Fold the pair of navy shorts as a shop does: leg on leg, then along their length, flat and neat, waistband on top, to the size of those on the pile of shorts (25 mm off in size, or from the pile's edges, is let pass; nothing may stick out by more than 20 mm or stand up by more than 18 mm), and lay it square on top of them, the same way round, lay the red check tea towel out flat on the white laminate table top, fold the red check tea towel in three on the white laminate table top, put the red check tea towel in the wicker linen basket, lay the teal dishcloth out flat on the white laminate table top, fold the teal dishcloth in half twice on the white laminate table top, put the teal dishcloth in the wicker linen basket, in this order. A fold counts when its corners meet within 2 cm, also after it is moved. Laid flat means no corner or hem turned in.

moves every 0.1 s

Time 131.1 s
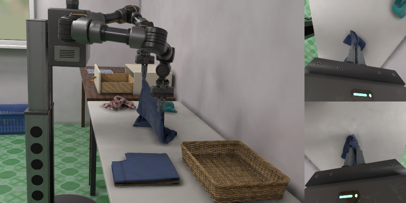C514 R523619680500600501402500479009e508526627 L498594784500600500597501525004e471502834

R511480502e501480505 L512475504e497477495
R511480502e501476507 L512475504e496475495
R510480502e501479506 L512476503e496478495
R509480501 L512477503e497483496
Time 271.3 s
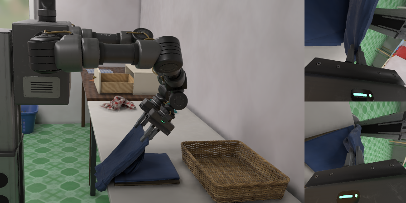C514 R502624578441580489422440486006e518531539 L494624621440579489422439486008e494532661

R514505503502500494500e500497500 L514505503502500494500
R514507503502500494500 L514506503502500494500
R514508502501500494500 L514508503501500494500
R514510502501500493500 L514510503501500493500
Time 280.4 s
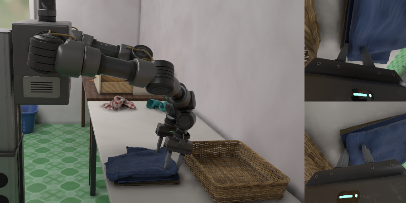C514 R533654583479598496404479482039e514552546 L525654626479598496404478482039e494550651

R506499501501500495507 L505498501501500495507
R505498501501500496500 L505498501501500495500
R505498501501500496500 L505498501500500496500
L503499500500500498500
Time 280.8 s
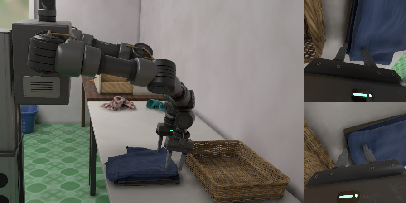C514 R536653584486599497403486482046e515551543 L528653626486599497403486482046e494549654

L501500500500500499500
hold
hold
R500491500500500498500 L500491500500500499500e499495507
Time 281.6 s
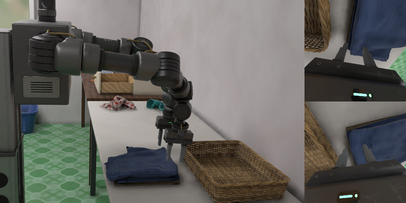C514 R536644584494600499402493481046e518543538 L528644626494600499402493482046e494542661

R501488500504499491500 L501488499500501490500
R501492500506499489500 L502491499499501488500
R502492500507499487497e505491477 L502493498499501486497
R501493499507498486500e504492479 L501493497499501485500
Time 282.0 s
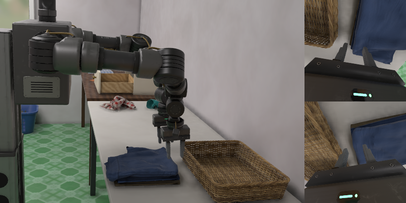C514 R537640584511599507403512480043e520539529 L529640625512599497402512483046e492538669

R501493499507498486500e503495480 L502493495499501484500
R501494499507498487500e502498482 L502494495499501484500
R502494498508498487500e502498480 L502494495499501484500
R502496497507498487500 L501495495499501485500
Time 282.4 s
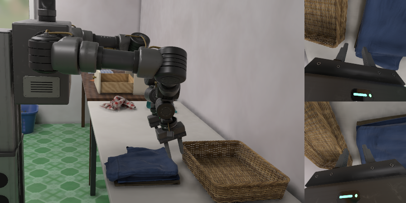C514 R537637583530594518408534480043e521537520 L530637623535593495407534484043e490537675

R502496497507499487500 L501495494498501486500
R501496497507499487500 L501496493498500486500
R501496496506499488497 L501497494499500487497
R501497497505498489500 L501498494500501488500
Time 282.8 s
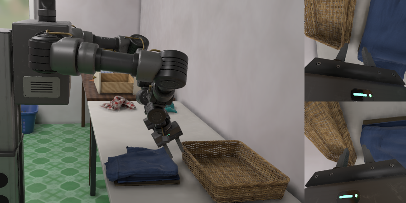C514 R538636582546585527416552482040e521540514 L530636621553585493416551484040e489540678

R501498497505499491500 L501498494500501489500
R500499497505499492500 L501498495499501491500
R500499497503499494500 L501499496499501493500
R500499499502499496500 L500500498500500496500
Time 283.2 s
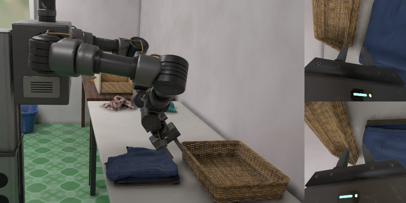C514 R538635581555578532422561484040e520543509 L530635619563577491422561485040e488543679

hold
hold
hold
B497500500
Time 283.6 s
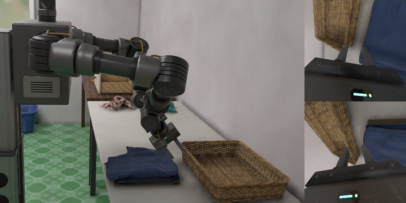C514 R538635581555577533423562484040e520543508 L530635619563577492423561484040e488544678

B490500500
B479500500
B468500500
L496497499500500499500 B458500501
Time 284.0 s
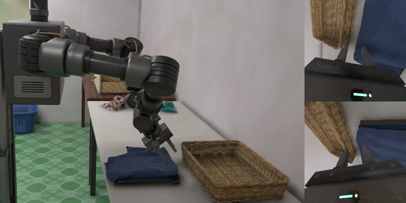C514 R531636579555577532423561484040e512543506 L523636617563578492422561484040e480544677

B450500501
B443500501
B438500500
B434500500
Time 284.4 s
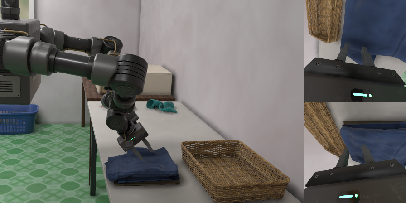C514 R507635575555577533423562484040e489543502 L499635613563577492423562484040e457544672

B432500500
B434500501
B435500501
B439500501
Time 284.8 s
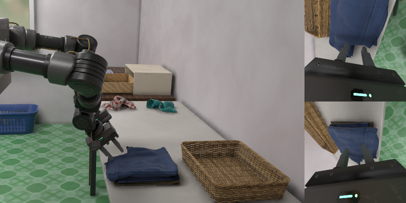C514 R478635569555577533423562484040e461543496 L470635607563577492423562484040e428544667

R501501500 B445500500
B453500500
B461500500
B471500500
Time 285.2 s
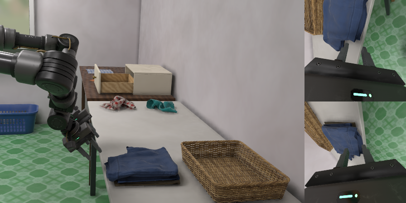C514 R457635565555577533423562484040e441543492 L449635603564577492423562484040e407544663

B481500500
hold
hold
hold
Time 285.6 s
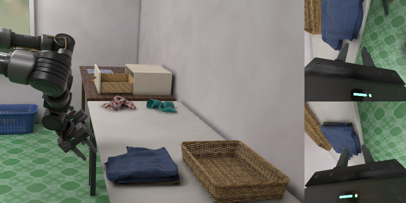C514 R453635564555577533423562484040e436543491 L445635602563577492423562484040e403544662

R504505501501500498500 L504505499500500498500 B499500500
R504508500502499495503 L505507497501501495503
R507512500502499492500e496522491 L507511496501501492500
R511516500503499490505e494528487 L511516495501502490503e497522499
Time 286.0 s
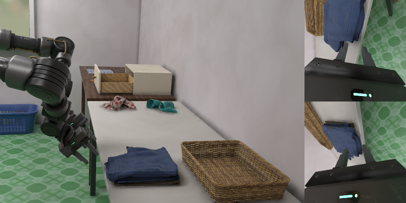C514 R455639565561571535429568485044e435548489 L448639601569572492428568486045e402547661

R515522501504499489500e493532489 L515521494501502488500e495529497
R517523500504498488503e492531496 L517523495501502487500e498528490
R516522500505498487500e492530504 L516522495501502486500e501525481
R515520500505498486500e491531510 L515520494502502486504e502524475
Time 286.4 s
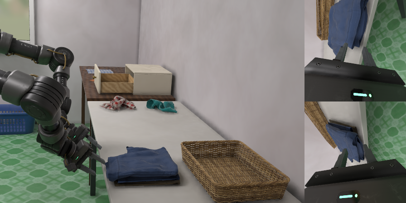C514 R462649564571558540442580488048e432561487 L455649598581558491442580489049e401559657

R514519500505499487500e489533512 L513519494502502486500e501525473
R513518501504499488500e488533510 L513517494501502488500e498527476
R510515501503499491500e488528507 L511513496500501491500e495526484
R506510501502499493503e490521505 L507510497500501493500e493523491
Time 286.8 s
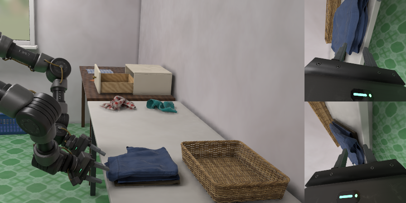C514 R468656564578545543455589491048e427574491 L460655596589545491455589491049e400569648

R503504500e494511502 Le495514496
R500501500
L500499499
hold
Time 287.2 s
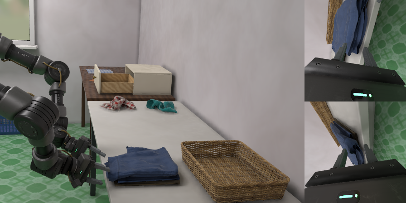C514 R468656564579543544457590491051e425577492 L460656596590543490456590491049e399573647

hold
L500500500
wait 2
R504500501
R508500502e499502497
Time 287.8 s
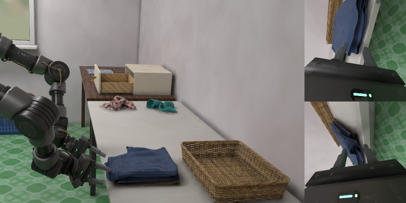C514 R469656565579543544457590491051e425577492 L460656596590543490456590491049e399573647

R510500503e497505495
R511499502501500500503e497505495
R511499502e498504496
R510498502e499503497
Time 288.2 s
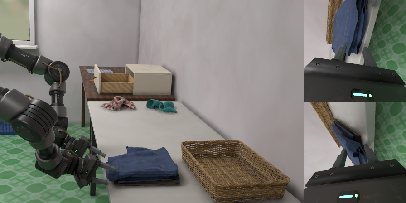C514 R473656566579542544457590492054e424579490 L460656596590543490456590491049e399573647

R509498502e498503497
R507497502500499499500e498503497
R504497502e498503496
R503495501500500500494e499502495
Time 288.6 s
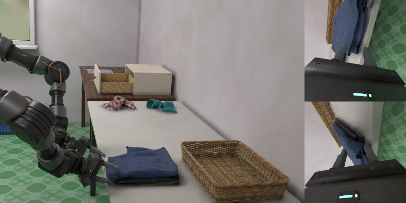C514 R476655567579542545457590491054e424580489 L460656596590543490456590491049e399573647

R502492502e500500496
R500491503e499500495
R500491504500500500494e499501495
R501493504e499501497
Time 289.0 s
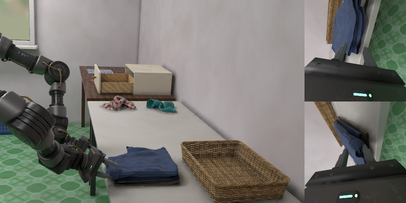C514 R477652568579542544457590492044e423580486 L460656596590543490456590491049e399573647

R503496504500500500496e500501500
R504498505
R505499505500500500496
R505498505
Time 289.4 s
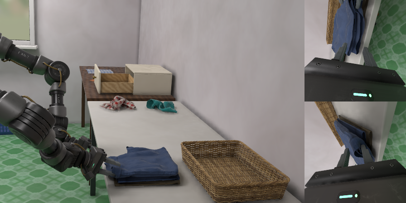C514 R479651570579542544457590492036e423580487 L460656596590543490456590491049e399573647

R503499503500500500494
R501500502
R500502501500500500494
R500503500
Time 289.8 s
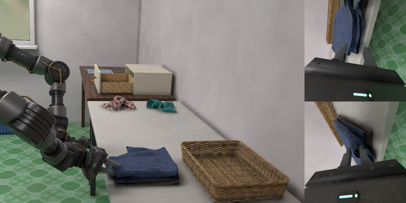C514 R479651570579542544457590492024e423580488 L460656596590543490456590491049e399573647

R499503500500500500494
R499504500
R498504500500500499494
R498504500
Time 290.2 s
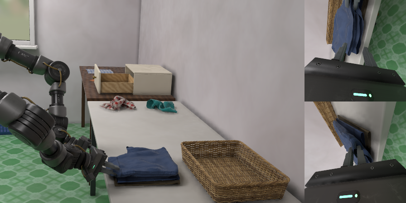C514 R479653570579542544458590491012e423582488 L460656596590543490456590491049e399573647

R498503500500500500496
hold
hold
R500499499500500500497
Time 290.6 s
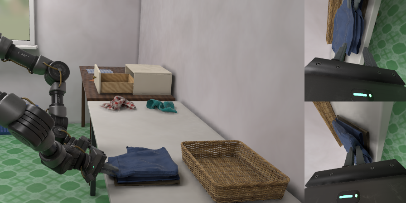C514 R478653570579542544457590492005e422582489 L460656596590543490456590491049e399573647

hold
hold
R500500501
hold
hold
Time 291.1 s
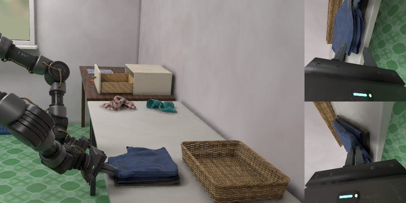C514 R478653570579542544457590492005e422582488 L460656596590543490456590491049e399573647

hold
R501497500
R501493500
R502489500
R502488500
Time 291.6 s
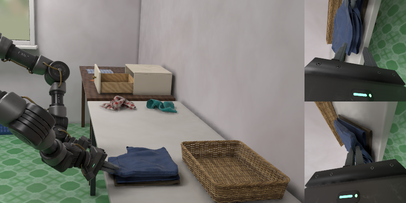C514 R479651570579542544457590492005e423581487 L460656596590543490456590491049e399573647

R503487501
R503486501
R502488500
R501492500e504492499
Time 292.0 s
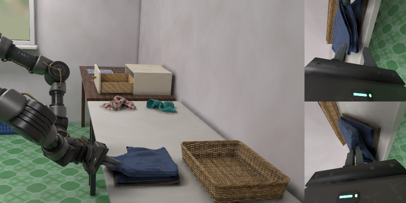C514 R480645570579542544457590491005e425577485 L460656596590543490456590491049e399573647

hold
R500498501
hold
hold
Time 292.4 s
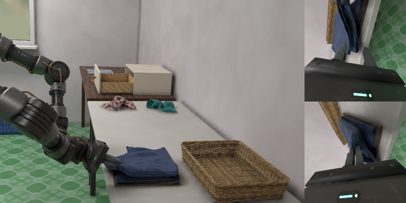C514 R480644571579542544457590492005e425576486 L460656596590543490456590491049e399573647

L502500499
L504500497
L505499496501500499500
L506499497501500499503
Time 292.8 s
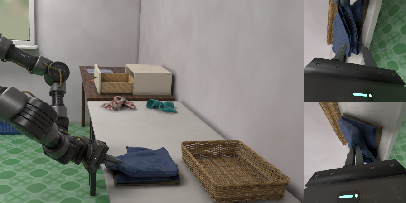C514 R480644571579542544457590492005e425576486 L462656595590542490457590491049e399573646

L506499498
L507500498
L507500499
L508500501
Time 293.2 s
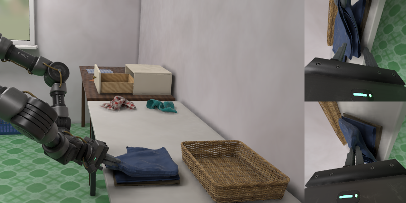C514 R480644571579542544457590492005e425576486 L465656594590542490457590492052e399574645

L509499502
L510499502
L510499503
L509499503500500500497
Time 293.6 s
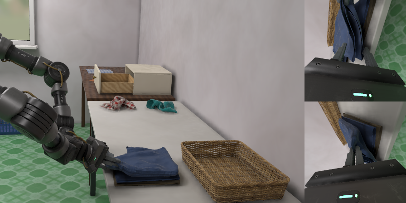C514 R480644571579542544457590492005e425576486 L469656595590542490457590492052e399574645

L507498502
L504497501
L502494502500500500497
L500492503500500500494
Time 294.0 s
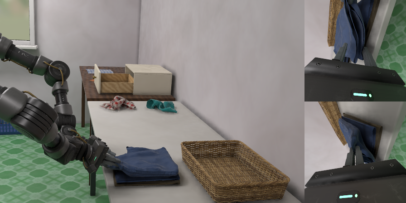C514 R480644571579542544457590492005e425576486 L471654596590542490457590492043e399573646

L500491503
L500491504500500500497
L501492504
L502494504500500500497
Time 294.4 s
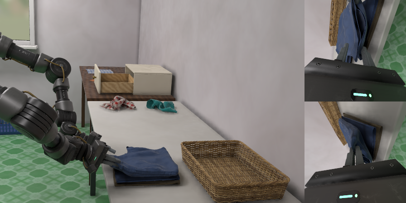C514 R480644571579542544457590492005e425576486 L471650597590542490457590492037e400570649

L505495504
L507496505500500500497
L508496505
L508497505500500500496
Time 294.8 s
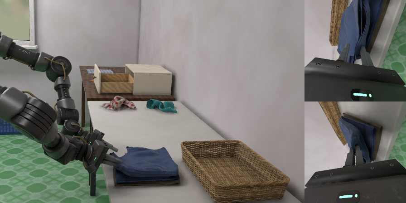C514 R480644571579542544457590492005e425576486 L474649599590542490457590492034e400568650

L506498504
L503499502
hold
hold
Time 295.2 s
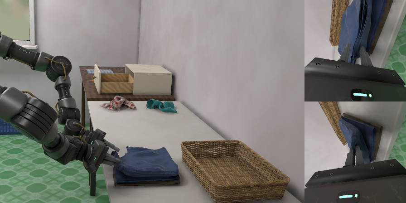C514 R480644571579542544457590492005e425576486 L475648600590542490457590492030e400568650

L500500500500500499494
hold
L500501500500500500500
L500500500
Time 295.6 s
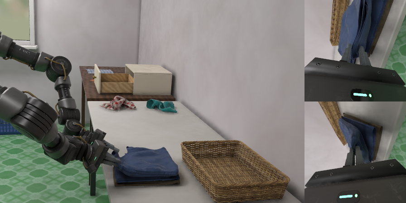C514 R480644571579542544457590492005e425576486 L476649600590542490457590491024e400568650

L500500500500500500494
hold
hold
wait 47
L499500500500500500494
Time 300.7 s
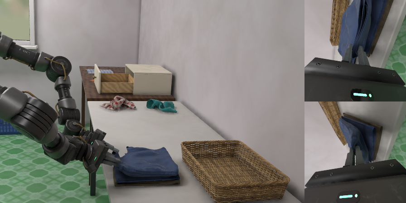C514 R480644571579542544457590492005e425576486 L476649600590542490458590491018e400568650

hold
hold
hold
L500500500500500500496
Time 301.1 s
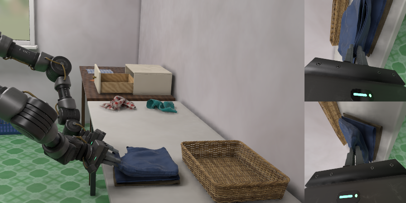C514 R480644571579542544457590492005e425576486 L475649600590542490458590491013e400568650

hold
hold
hold
L500500500500500500497
hold
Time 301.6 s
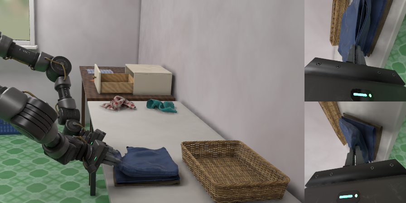C514 R480644571579542544457590492005e425576486 L475649600590542490458590491005e400568650

hold
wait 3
R502497500500500501500 L501496500500500501500
R504493501 L501492500
R505491501499500502500 L502489501500500502500
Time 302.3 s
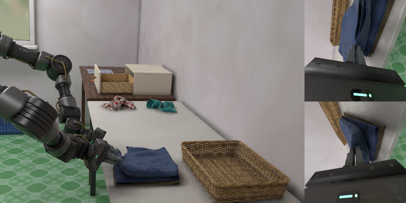C514 R481643571579542544457590492005e426575485 L476647600590542490457590492005e401567651

R505491501499500502500 L502488501
R507489501499500503500 L503485501499500502500
R507488501500500503500 L503485500499500502500
R508487502500500503500 L504484501499500503500
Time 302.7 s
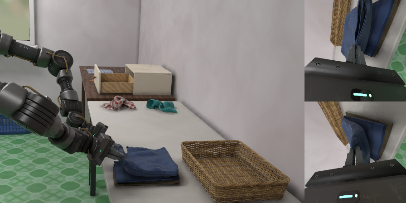C514 R484638571577546544453588491005e427571484 L477641600589545490454588491005e401562654

R508486502499500503500 L504483501
R509484502 L505483501500500502500
R510484502500500502500 L507482502500500502500
R510483502500500502500 L508482502499500503500
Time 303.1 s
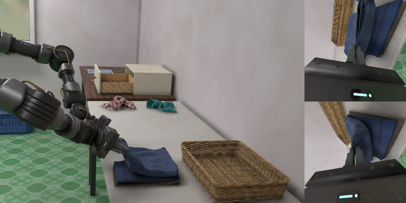C514 R488631572575549544450586490005e429567483 L479633601587548490451587490005e402557657

R510482502e505486501 L509481502
R510482503499500501500 L511481503500500502500
R511482503499500502500 L512481503500500502500
R512482503 L514480504
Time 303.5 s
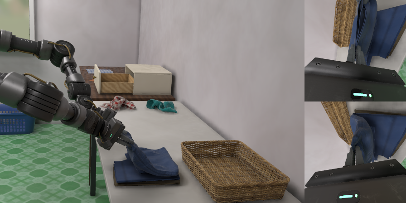C514 R492625573574551543448585489005e431562483 L484626602586550489449585490005e402551659

R513482502500500502500 L514481503499500502500
R514482503500500502500 L515481503
R514482503 L515481503500500502500
R515482504499500501500 L515482504500500502500
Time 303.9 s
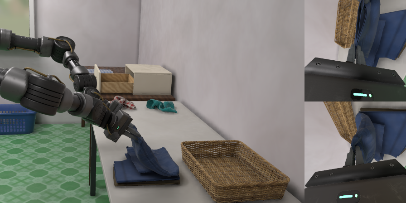C514 R498617574573552543446584489005e432558484 L490618603584552489447584490005e403546659

R515483504499500502500 L515482504
R515483504 L516483504500500502500
R516484504500500501500e504487509 L516483504500500502500
R516485504500500502500 L517483504
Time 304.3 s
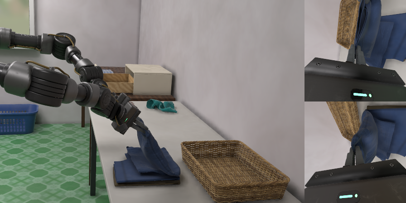C514 R506610576572555543444582489005e434553488 L498610605583555489444582489005e404542658

R516486503 L517485503499500501500
R516487504 L516486504
R516488504499500501500 L516486504500500501500
R516488504 L516488504500500502500
